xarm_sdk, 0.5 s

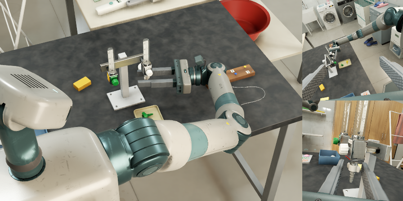R 588 -472 139, 37 93 0, 93 -37 0, 42. L 468 61 584, -21 -83 -52, -95 31 -11, 128. Camera -565 27 1329, 63 -29 -72, -43 -90 -1
right.set_servo_cartesian([588.2, -472.3, 139.4, -16.2, -89.7, -95.7])
right.set_gripper_position(276)
left.set_servo_cartesian([467.7, 60.7, 583.8, -168.3, -58.3, -117.9])
left.set_gripper_position(850)

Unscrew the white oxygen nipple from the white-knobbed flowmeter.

right.set_servo_cartesian([589.7, -471.3, 139.1, -28.8, -89.7, -84.4])
right.set_gripper_position(10)
left.set_servo_cartesian([467.1, 60.4, 583.8, -168.1, -58.3, -118.0])
